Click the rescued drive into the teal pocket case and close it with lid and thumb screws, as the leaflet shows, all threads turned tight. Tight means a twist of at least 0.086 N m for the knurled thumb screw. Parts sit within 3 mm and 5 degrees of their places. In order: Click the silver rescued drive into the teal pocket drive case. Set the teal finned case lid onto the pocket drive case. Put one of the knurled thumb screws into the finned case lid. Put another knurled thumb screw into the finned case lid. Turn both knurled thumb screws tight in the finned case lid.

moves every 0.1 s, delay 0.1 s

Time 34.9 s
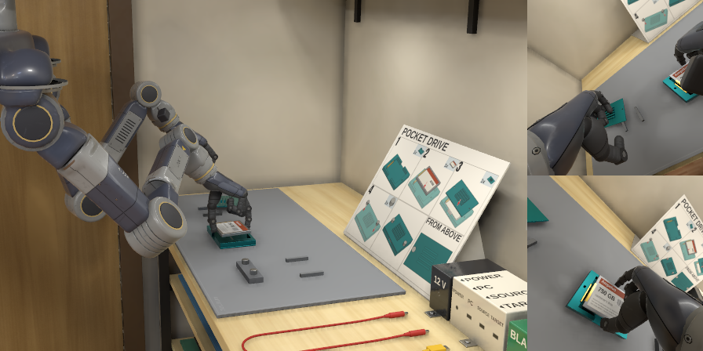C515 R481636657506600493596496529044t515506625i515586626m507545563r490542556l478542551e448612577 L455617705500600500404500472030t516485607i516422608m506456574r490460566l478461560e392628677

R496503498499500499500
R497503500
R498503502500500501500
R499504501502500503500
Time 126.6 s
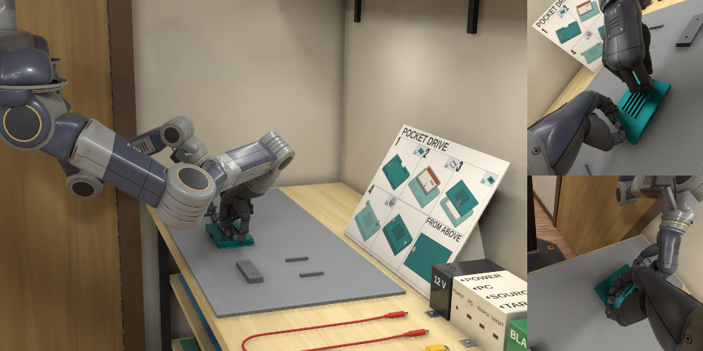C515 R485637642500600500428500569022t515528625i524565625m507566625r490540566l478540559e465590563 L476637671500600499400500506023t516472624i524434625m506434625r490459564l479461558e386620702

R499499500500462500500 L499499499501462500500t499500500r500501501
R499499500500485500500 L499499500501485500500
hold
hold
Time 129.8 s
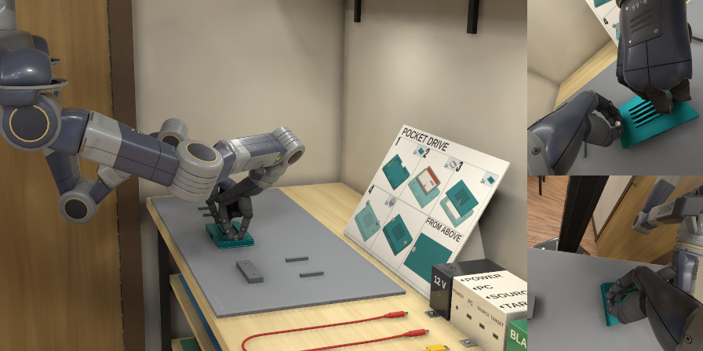C515 R484637643500600499410501544004t513534624i525552626m506555625r490540562l479539556e467584575 L475637671499600500403499474005t516463624i523443626m506443625r490460561l479461556e388629680

R500501499501558500500t505514496i497494498r500500497l500500498e485527445 L499501499500558500500t500487496r500499497l500500498
R500501499501556500500 L499501500500556500500
R500501499501553500500t507514496m499493497r500501497l500501498 L499501500499553500500
R500501499500551499500 L500501500499550500500r500499498l500499498
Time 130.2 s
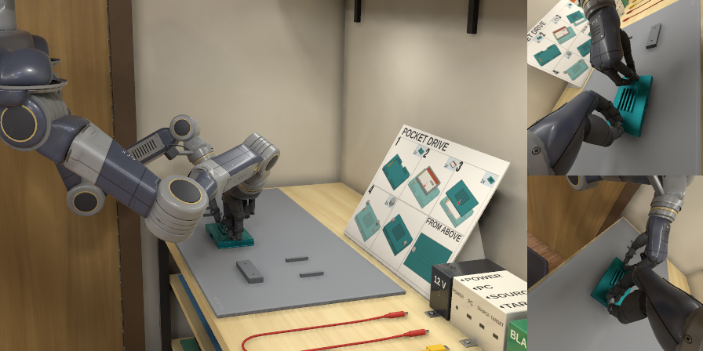C515 R484637642500600499474501597005t512534624i524552626m506555625r490540559l479540554e461595552 L475637671500600501417499556005t516464624i523443626m506444625r490459558l479461553e389626688

R500501500500549499500i498492497r500501498l500501498 L500501500499548500500
R499501500500547500500 L499501500499548500500
R499501500500548500500 L500501500500548500500t499487496m500505498r499499499l500499499
R499501500500549499500m500494497r499501499l500501499e493514516 L500501499500549500500
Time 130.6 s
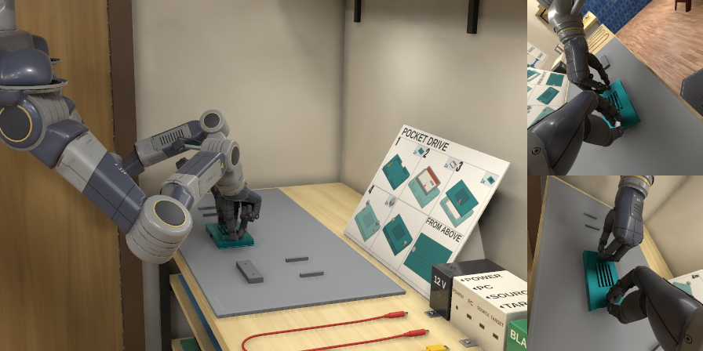C515 R484637643499600500553501585004t513534624i525552626m506555625r490541557l478541551e453604546 L476637671500600500485500599005t516464625i523443626m506444625r490458557l479460551e405614699

R499501500500552499500 L500501499500553500500
R499501500500555500500e500510539 L500501498500555500500e541453509
R499500500500539499500 L500500499500538500500e528461510
R499500501499516499500t507514495r500501500 L499500501500515500500t496486495m500501499r500499499l500499500
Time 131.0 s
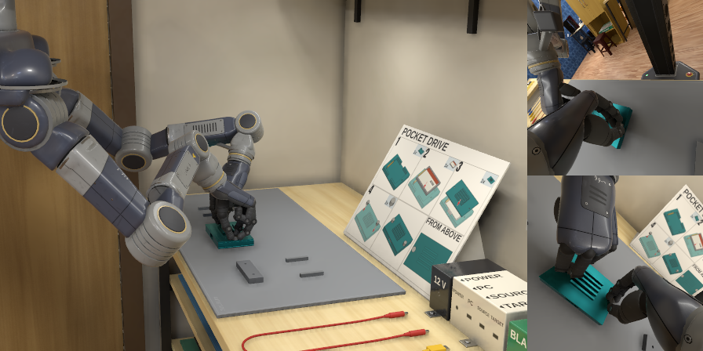C515 R484637643500600501595500530004t513534624i525551626m506555625r490542556l478542551e452608559 L476637671500600500553500585005t518464625i523443626m506446625r490458556l478459551e420597703

hold
hold
Rt507513497m500495498 Lt496489496i499506498
R499500500500500500500t503505499i499497499m500498499 Lt498495499i500503499m500501500
Rt500499500i500501500m500501500 Lt500501500i500499500m500499500
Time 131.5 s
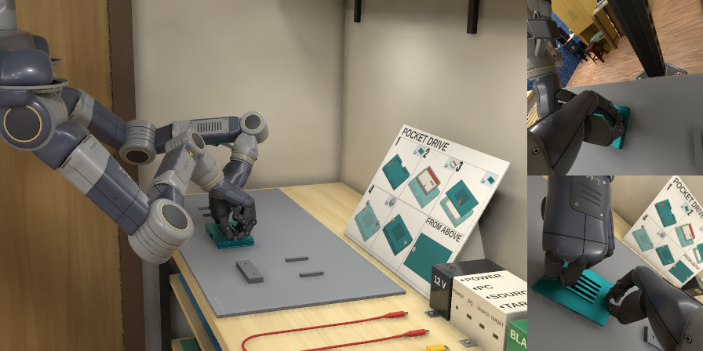C515 R484637643500600500596500527005t513533624i525551626m506555625r490543556l478542551e453608560 L476637671500600500555500583005t518464625i523442626m505445625r490457556l478458551e420597703

Rt500498500i500502500m500502500 Lt500502500i500498500m500498500
Rt500497500i500503500m500503500 Lt500503500i500496500m500497500
Rt500497500i500505500m500504500 Lt500504500i500495500m500496500
Rt501492500i501515500m500509500r500498503l500499503 Lt499507500i500492500m500491500r500502504l500501501
R499500499t502492500i499515499r500497504 Lt498505499i500492500l501503503
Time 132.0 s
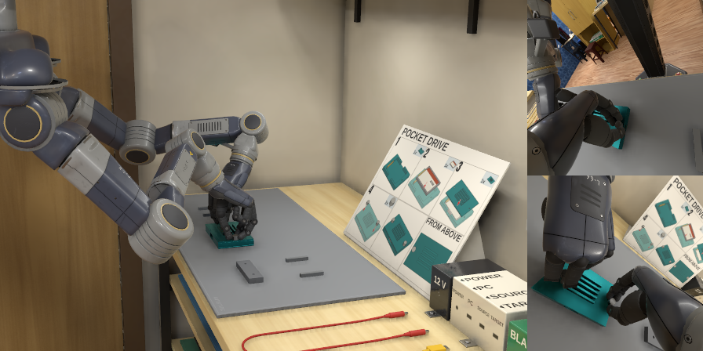C515 R484637643500600500596500527011t512530624i524554626m506558625r490543556l478542551e453608560 L476637671500600500555500583011t518467625i523440625m505442625r490457556l478458551e420597703

Rt503493500i499515499r500498506l501498506 Li500493500m501495500r500502507l500502504
Rt502497500i498507499l500499504 Ll501502504
R499500500500499500500t502499499i500499500l500500503 L499500499500499500500t499500500l501500506
R499500500500483500500t502500500i500496501r500500502l500500502 L499500500500483500500i501498500r500500502l501500504e489504510
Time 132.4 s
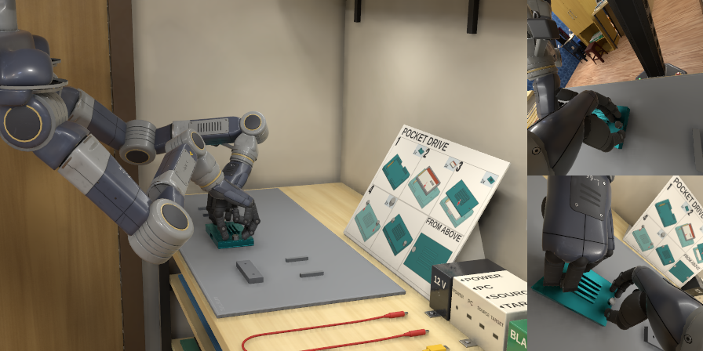C515 R484637643500600500596500527030t515523624i523570625m506566625r490540562l478540556e453608560 L476637671500600500555500583023t516472624i523433625m506435625r490459562l478461555e420597703

R499499499500464500500t502501500i500495501r500500502 L499499500500464500500i501499500r500500502
R499499499500454500500t500504500i500498500r500500503l501499502 L498499500500454500500r500500502l500500501e464526513
R499499499500451500500t499504500i500499500 L498499499500451500500i500502500r500500502
R500499499501452500500t499504500 L499499499500452500500i500503500
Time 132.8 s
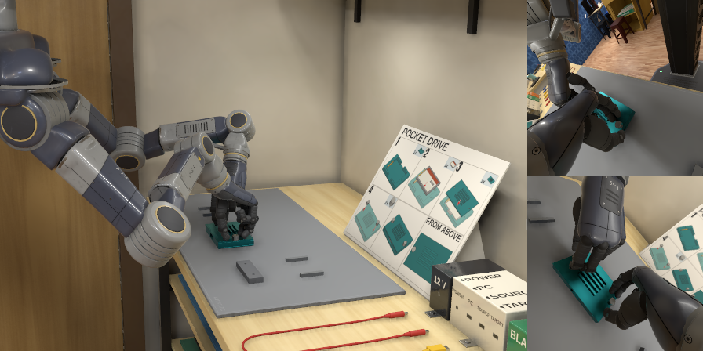C515 R484637643500600499568501573026t516525624i523566625m506566625r490540565l478539559e453604548 L475637671499600500504500600024t515472624i524432625m506435625r490459565l479461559e406607708

R500499499501453501500i500498500m500498500 L499499499500453499500
R500500498501453501500t500507499i500495499m500495499r500501498l500500498 L499499499500454499500
R500500499501453500500t501511497i499493498m500494498r500500497l501500497 L499499500500454500500
R500499500501453500500t499500500i500502500m500502500r500500501l500500501 L499500499500453500500
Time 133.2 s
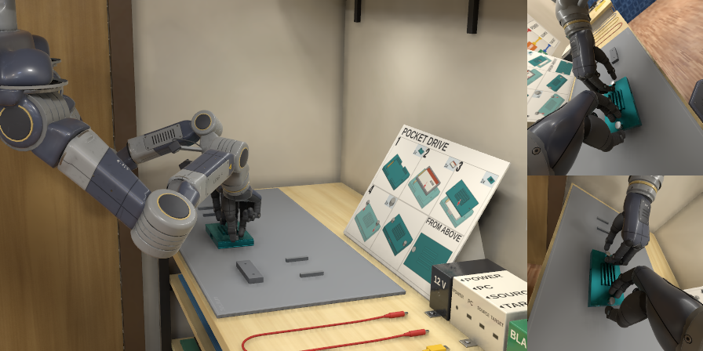C515 R484637642500600499503501600017t516530624i523563625m506563625r490540565l478539558e458597547 L476637671500600500437500577022t515472624i524434625m506435625r490459566l479461559e391619702

R500499500500452501500t499496501m500504501r500500502 L499500499500452500500
R500499500500451501500t499493502r500500502l500500502 L499500499500452500500
R500499500501451500500t500497501e516476544 L499500499500452500500
R499499500501465500500 L499500499500465500500
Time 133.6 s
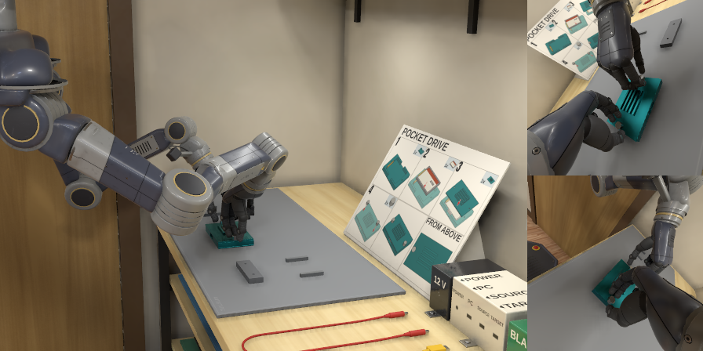C515 R485637642500600499435500576022t515528624i523565625m506565625r490540566l478539559e465589562 L476637671500600499401500515022t515472624i524434625m506435625r490459566l479461559e385626692

R499499500500485500500 L499500499501485500500
hold
hold
Rt500502500
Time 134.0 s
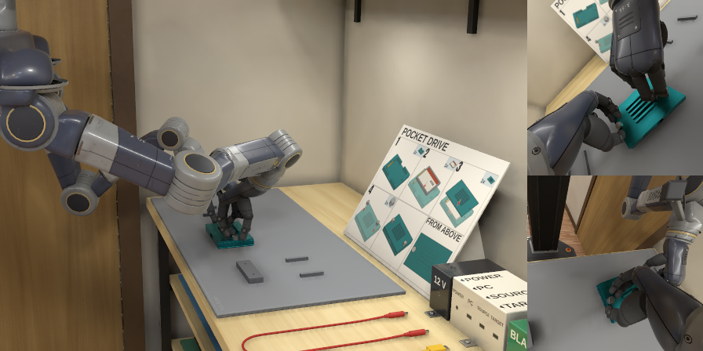C515 R485636643500600500420500560023t515528624i523566625m506565625r490540566l479539559e466587566 L476637671501600500400501492022t515472624i524434625m506435625r490459566l479461559e386626690

R498500500t500506500i500497500m500495500 L498501500t500496500i500504500m500504500
R497501500 L497501500
R497501500t500505500i500496500m500495500 Lt500496500i500504500m500504500
R498500499t499500500i500496500m500495500 Lt499496500i500504500m500504500
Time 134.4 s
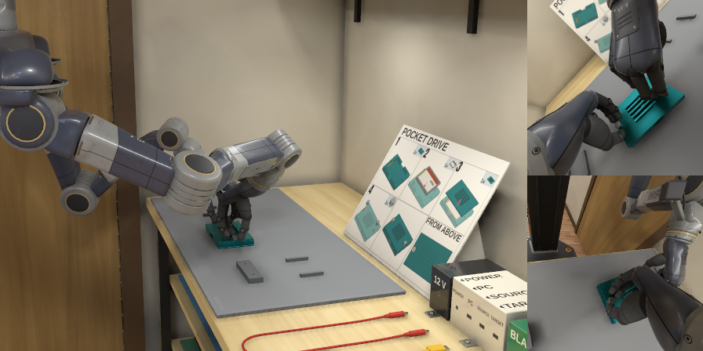C515 R484637643500600500420500560016t515532625i523564625m506562625r490540566l479539559e466587566 L475637671500600500400500493018t516470624i524437625m506437625r490459566l479461559e385626690

Rt500500499m500496500 Lt499496500i500504500m500504500
Ri500496500m500495500 Lt500496500i500504500m500504500
Rt501500500i500496500m500495500 Lt500495500i499504500m500499500
Ri500496500 Lt500495500i499501500m500499500
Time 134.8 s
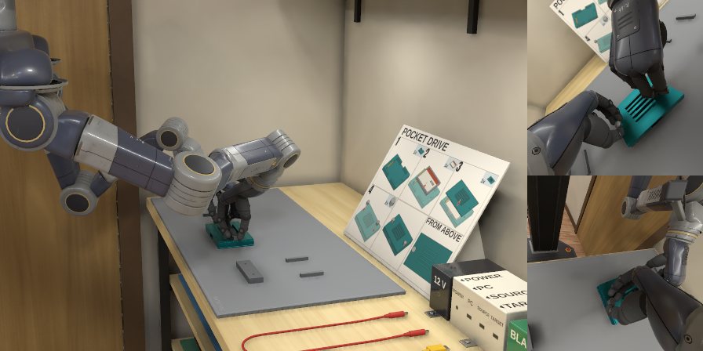C515 R484637643500600500420500560011t514531624i523559625m506556625r490540566l479539559e466587566 L475637671500600500400500493009t515466625i524442625m506441625r490459566l479461559e385626690

Ri500496500m500501500 Lt500497500i499499500
Ri500496500 L499501500t500494498i499504499m500505499r500500499
Ri500496500 Lt501487495i499509497m499508497r500500497l501500498
R500500499500503500500 L499501500500503500500t502482493i498512496m499510496
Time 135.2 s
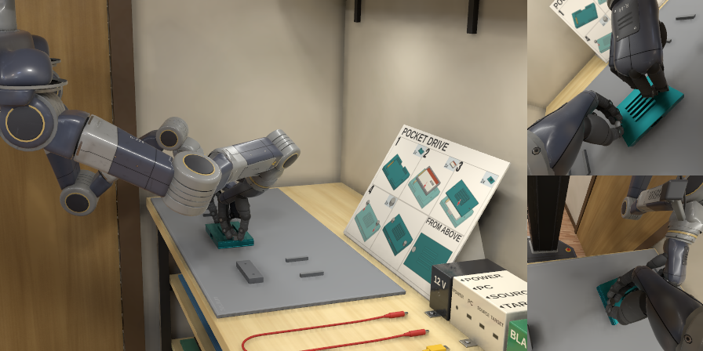C515 R484637643500600500420500560010t515531625i524555625m506556625r490540566l479539559e466587566 L475637671500600500400500493007t515464625i524441626m507441625r490459565l479461559e385626690

R500501499500524499500t501509498i499498499m500497499 L499501500500524501500i498510496r500500497l501500497
R500501499500545499500t501516495i498495497m500493497r500500497l501500498e488520458 L500501500500545501500i498510496r500500497
R500501499500552500500t502520493i498492496m499491496 L500501500500552500500l501500497
R500501500500552500500t503518494r500500497l501500497 L499501499499552500500t499483493i498511496r500500497
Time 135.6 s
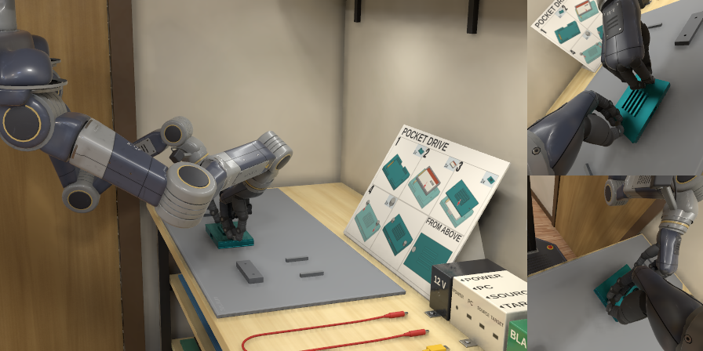C515 R484637642500600499445501584006t514533624i523554625m506556625r490540565l479539559e463592557 L475637671499600500404499527004t517463624i524442625m505444625r490460562l479461556e386625694

R500500500500550499500m499491496r500500497l501500497e486512472 L499501499499550500500
R500500500501547499500 L499501499499548500500t497483494i498510497r500499497l500500498
R500500500501546500500t505517494r500500497l500500498 L499501499500547500500
R500500500500546500500r500500497l500500498 L499501499500547500500t494483493m501504498r500499498l500499498
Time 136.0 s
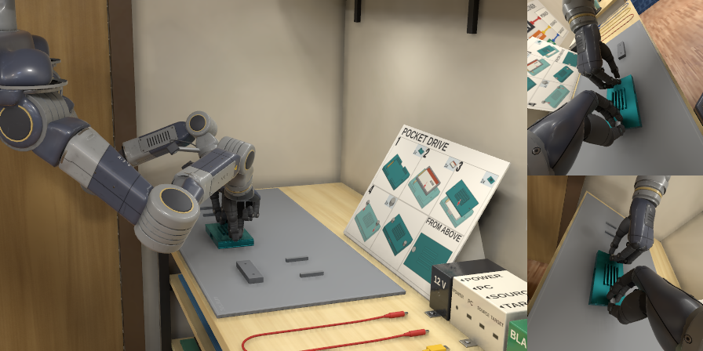C515 R484637642500600499517501599004t512535624i524552624m505555625r490540561l479539555e457598544 L475637672500600500448500585003t519462624i524442625m505445624r490460559l479461554e395616705

R500500500500545499500 L499501498500546500500
R501499500500532499500t508517495i498494498m500491496r500501497l500501498 L499501499499533500500t492484493m501502499r500499498l500499499
R501499499500514500500 L498500499
R500499499500504500500 L498500499501504501500t489484493r499499499l500499499
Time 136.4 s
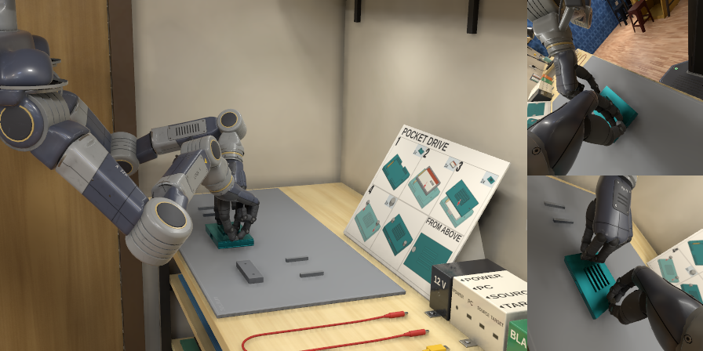C515 R484637643500600500572500570004t510535624i524551624m506555625r490540558l479540553e453604548 L476637672500600499508501600002t522462624i524442626m506447624r490458557l479460552e409605707

Rt510517494i498496498m500490495r500501499l500501499
Lt488484493r499499499
Rt510515495m500490495 Lt494487495i498510496m500500499l500499500
Rt504507498i499497499m499496498 Lt495494498i499504499m500500499
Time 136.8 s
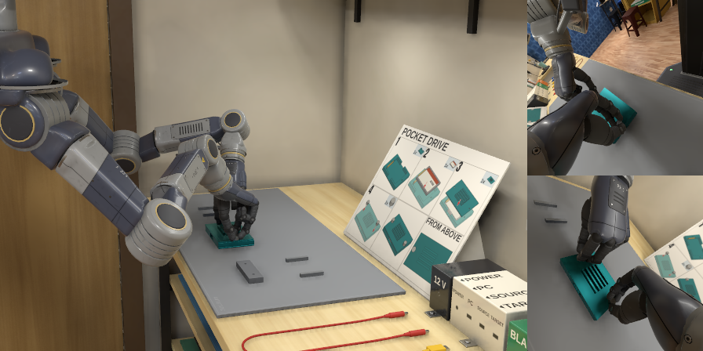C515 R484637643500600500573500569004t511535624i523552625m506556625r490541557l478541552e453604548 L476637672500600500509500600002t522461624i524441626m506447624r490458556l478459551e410604707

Rt499500500i500499500m499500500r500499500l500499501 Lt500501500i500499500m500499500r500501500l500501500
Rt500499500i500501500m499502500 Lt500502500i500498500m500498500l500501500
Rt500497500i500502500m500503500 Lt499503500i500497500m500497500
Rt501497500i500504500m500504500 Lt499504500i500496500m500496500
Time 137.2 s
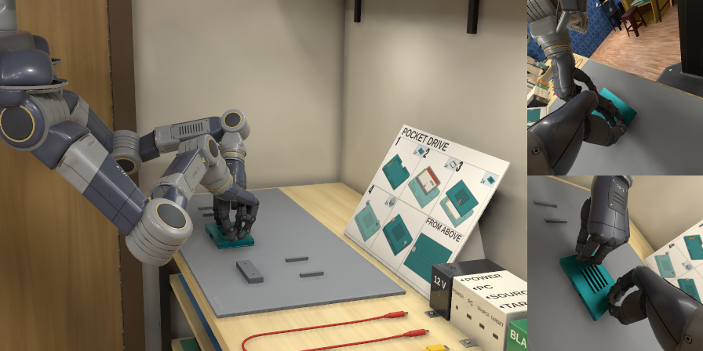C515 R484637643500600500573500569008t510532624i524554625m505558625r490540557l478540552e453604548 L476637672499600500510500600006t523464624i524440626m506446623r490458556l478459551e410604707

Rt503493500i501511500m500508500r500500503l501500502 Lt496508500i500493500m501490501r500500503l501501502
Rt504496500i501512500r500499504l501498503 L498500499t495506501i500493500m501488502r500501503l501501505
Rt504498500i500509500m501504500r500500507l501499505 Lt495505501m501490502r500501507l501501504
Ri500503500 Lt496502500i499496500m500497501
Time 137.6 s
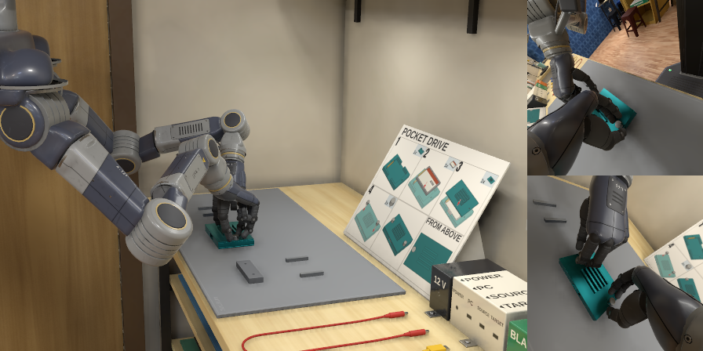C515 R484637642500600500573500569023t513527624i524566625m506565625r491540561l479538555e453604548 L475637671499600500510500600022t518471625i524434625m506434625r490459560l478460555e410604707

R499500500500499500500l500501503 L499500500500499499500r500500503l500500502
R499500500500486500500r500500502l500500502 L499500500500486499500i500499500m500501500r500500502
R499499499500467500500i500501500m500501500r500500502l500500502e507485486 L499500500500467500500m500501500r500500502l500500502
R499499499500457500500t501505499i499499500m500498499r500500501l500500501 L499499499500457500500i500501500
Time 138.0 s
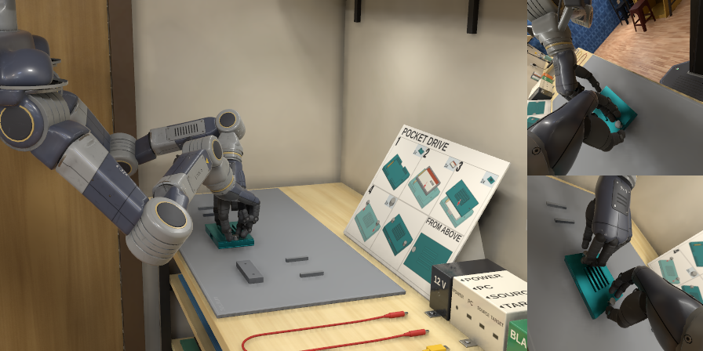C515 R484637643500600500561500579022t514528624i524566625m506564625r490540565l479539559e454604547 L475637671500600500494500600023t516472624i523432625m506434625r490460563l478460557e407606707

R500499499500455500500t501511497i499496499m500495498r500501498l500501498 L499499499500455500500i500501500m500501500r500500502l501500502
R500499499501454500500t502516495i499493498m499492497r500500497l501500497 L499499499500454500500i500502500e470523488
R500499500501453501500t500496501i500500501m500503501r499500500l501500500 L499499499500453500500
R500499501500451501500t499491503l500500502 L499499499500452500500l500500501
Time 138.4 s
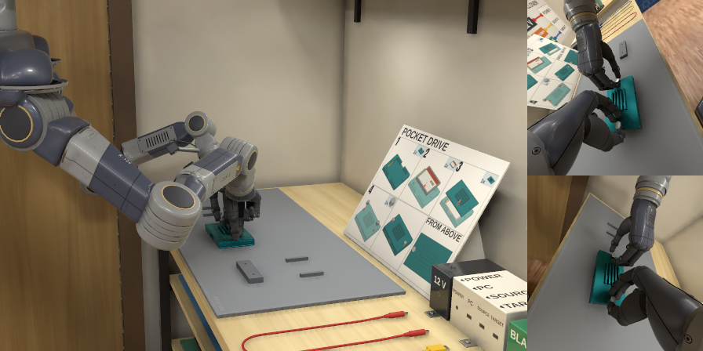C515 R484637642500600499487501599009t516537622i523561624m506560623r490540563l479539557e460594547 L475637671499600500425500566022t516472624i524434625m506435625r490460566l479461559e390620702

R499499501500449500500t499489503m501506502r500500502l500500502 L499500499500450500500i500501500m500499500
R499500500501446500500t500495501m500502501r500500502l500500501 L499500499501447500500
R499499500501454501500t500499500i500501500r500500501 L499499499501455499500
R499499500500476500500t500501500 L500499499500476499500
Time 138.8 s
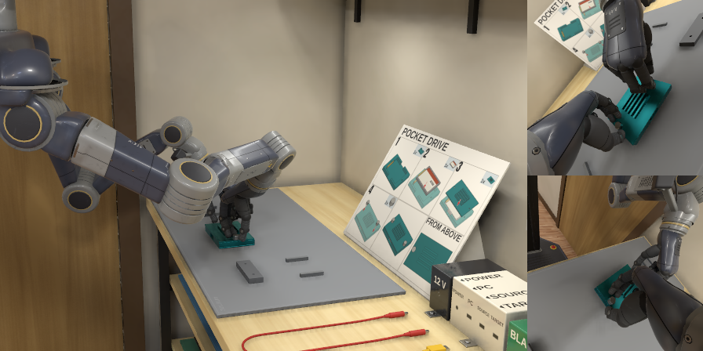C515 R485636643499600500423499564024t515527624i523565626m506566625r490540566l479539559e466587565 L475637671500600499400500498022t516472624i524435625m506434625r490460566l478461559e385626691

hold
Rt500501500
hold
hold
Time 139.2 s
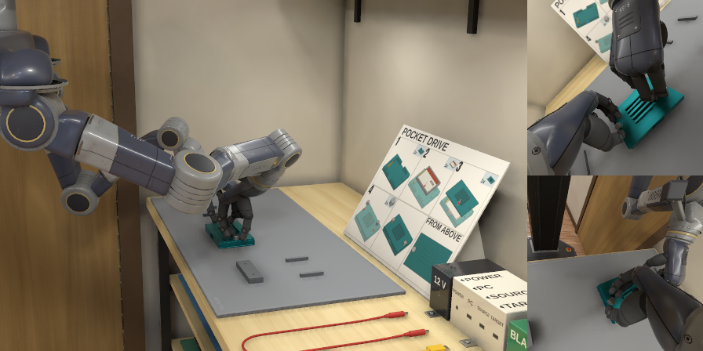C515 R485636643500600500420500559023t515528625i523565625m506566625r490540566l479539559e466587566 L476637671500600499400500492022t516472624i524435625m506434625r490460566l478461559e386626690

R498501500t500504500i500496500m500496500 L497501501t499498500i500503500m500503500
R498501501t500506500i500495500m500495500 L496501501t499496500i500505500m500505500
Ri500495500m500495500 Lm500505500
Rt500505500i500494500m500495500 Lt500496500i500505500m500505500
Rt500500499i500494500m500495500 Lt500496500i500505500m500505500
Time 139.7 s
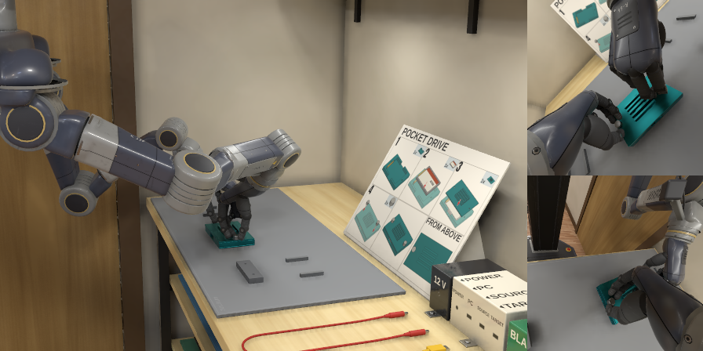C515 R484637643500600500420500559014t515532625i523561626m506561625r490540566l479539559e466587567 L475637671500600499400500492014t515468624i524439625m506439625r490460566l478461559e385627690

Rt500499500i500494500m500495500 Lt500496500i500505500m500505500
Ri500494500m500494500 Lt500496500i500500499m500500499
Ri500494500m500494500 Lt500499500i500501499m500501499
Rt500503499i500497499m500499499 Lt501494498i499505498m500504498r500500499l501500499
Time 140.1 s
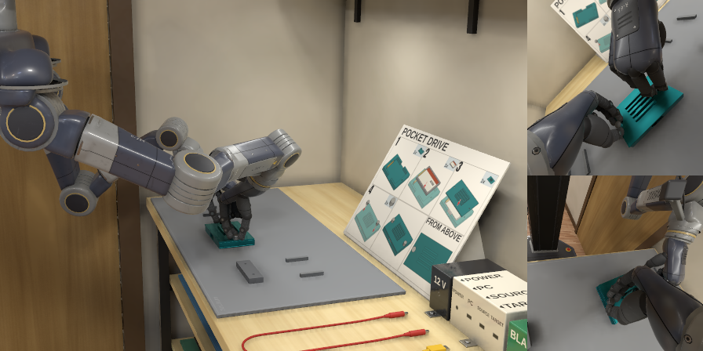C515 R484636643500600500420500559009t515531625i524555626m506555626r490540566l479539559e466587567 L475637671500600499400500492009t515465624i524441625m507441625r490460566l478461559e385627690

Rt500510497i499496497m500497497r500500499l500500499 Lt501488496i498509498m499509497r500500497l501500497
Rt501517495i498493496m499494496r500500497l500500497 Lt502483494i498511497m499511496
R500501499500504500500t502520493i497491495m499492496l501500497e500499496 L499500500501504500500r500500497
R499501499500524500500r500500497e496508475 L499501500501524501500i498510496r500500497l501500498
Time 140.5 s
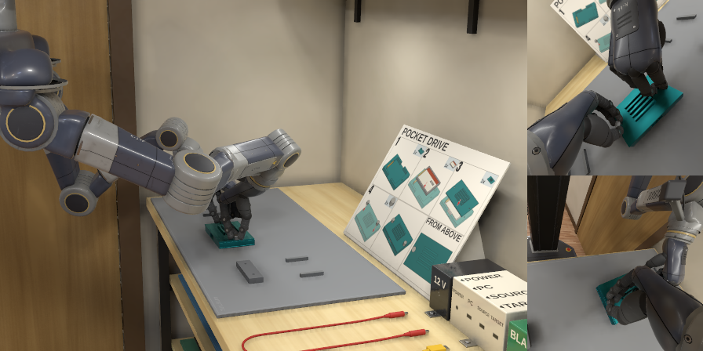C515 R484636643500600500420500559006t515533624i524554626m506554625r490540565l479539558e466587567 L475637671500600499400500492005t515464624i524443625m506443625r490460564l479461557e385627690

R499501499500545499500t502518494i498490496m500491496r500500497l501501497 L499501500500545501500t501483494l501500498
R500501499500553499500e485519455 L499501499499553500500r500500497l500500498
R500501499500552500500t506517494i498492497r500500497 L499501499499552500500t498483493m500506497r500500497l500500498
R500501499500549500500t508518494i498494498m499490496r500501497l500500498e481523476 L499501499500549500500
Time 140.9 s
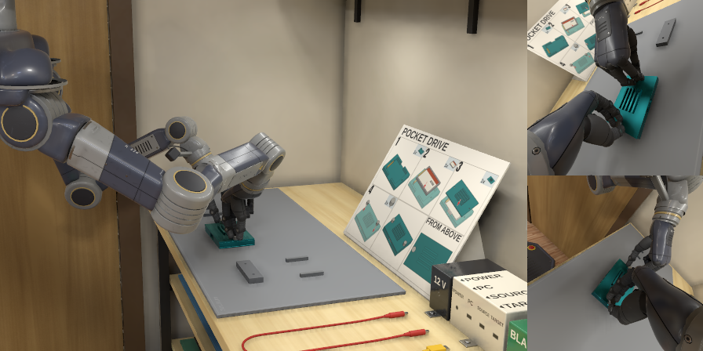C515 R484637643500600499472501596004t510534624i524550624m507556625r490540561l479540554e461594548 L475637672500600500416500554003t520463624i524442625m506446624r490460560l479460554e389621700

R500500499500548500500 L499501498500548500500t493485494m500504498r500499497l500499498
R500500498500548500500t512518494r500501497l500501498 L499501498500548500500
R500501498500548500500 L500501498500548501500t490486494m500501499l500499498
R500501499500547500500t514517495m499489495r500501498 L500501499500547501500
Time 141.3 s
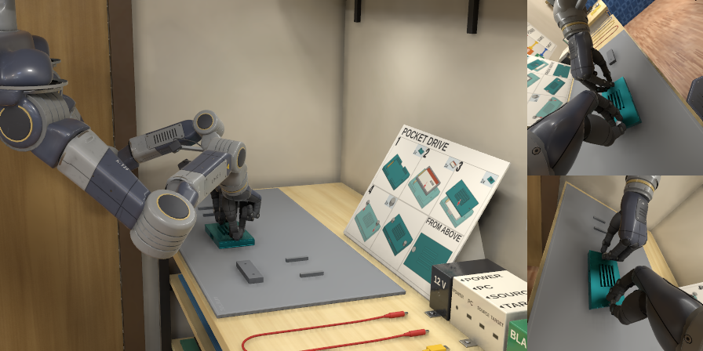C515 R484637643500600500542500591002t509536623i524549625m507557626r490541558l479540552e454602545 L475637672500600500472500596000t523461623i524442625m505450623r490459557l478460552e403609708

R501501499500532499500t514516495l500501499 L499500499500532500500t487487494m501497501r500499499l500499499
R501501499500513499500 L499500499500513500500
Rt515516495m499485493r499501499
Ri499498499m499484492 Lt486488495i498511497r499498499
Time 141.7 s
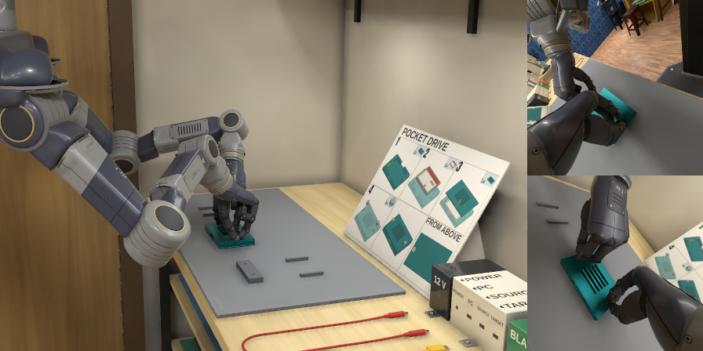C515 R484636643501600501572499569001t509536623i523548624m507558626r490542556l478542551e453605549 L476637672500600500509500600000t524460623i524442625m505451623r490458556l478459551e409604708

Rt512514496m499486493 Lt489490496i498509497r500499500
Rt500506498i499499499m499494497r501500500 Lt495496499i499504499m500499500
Rt491499499i500501500m499501500 Lt500501500i500500499r500501500
Rt491498499i500502500m499503500 Lt500502500i500499500m500498500r500501500
